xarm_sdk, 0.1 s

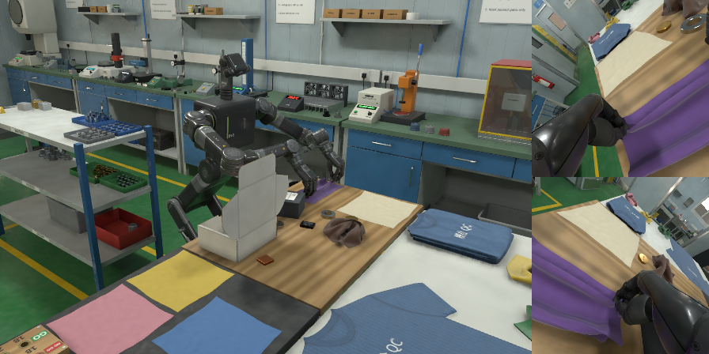R 508 30 858, 0 0 -100, 100 3 0, 0, tips 16 49 120, 23 56 126, 3 55 125, -13 50 122, -28 51 109. L 504 250 858, 0 0 -100, -100 -2 0, 0, tips 12 -43 124, 21 -48 125, 1 -51 125, -13 -47 122, -28 -49 109. Base. Camera 1576 -1503 1659, -61 70 -36, 75 66 1
right.set_servo_cartesian([508.3, 29.8, 857.7, -179.8, -0.2, 91.6])
right.set_gripper_position(0)
right.move_thumb(15.7, 49.0, 120.5)
right.move_index(22.5, 56.0, 125.5)
right.move_middle(3.5, 54.7, 124.7)
right.move_ring(-12.7, 50.0, 121.7)
right.move_little(-27.8, 51.3, 109.3)
left.set_servo_cartesian([503.5, 249.9, 858.0, 179.9, -0.2, -88.6])
left.set_gripper_position(0)
left.move_thumb(12.1, -43.1, 123.9)
left.move_index(21.5, -48.2, 125.0)
left.move_middle(1.3, -50.9, 125.5)
left.move_ring(-12.8, -46.5, 121.5)
left.move_little(-28.0, -49.0, 109.2)
base.move(0.0, 0.0, 0.0)

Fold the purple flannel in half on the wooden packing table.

right.set_servo_cartesian([514.9, 30.3, 849.0, -180.0, -0.3, 91.6])
right.move_thumb(20.2, 76.5, 102.9)
right.move_index(19.2, 33.0, 114.4)
right.move_middle(5.1, 44.0, 119.2)
right.move_ring(-12.7, 49.9, 121.7)
right.move_little(-27.7, 51.8, 109.3)
left.set_servo_cartesian([510.1, 250.6, 849.6, 180.0, -0.2, -88.6])
left.move_thumb(21.2, -83.4, 98.7)
left.move_index(17.3, -24.0, 111.2)
left.move_middle(4.7, -39.1, 118.5)
left.move_ring(-12.7, -46.5, 121.6)
left.move_little(-27.9, -49.8, 109.2)
base.move(0.0, 0.1, 0.0)
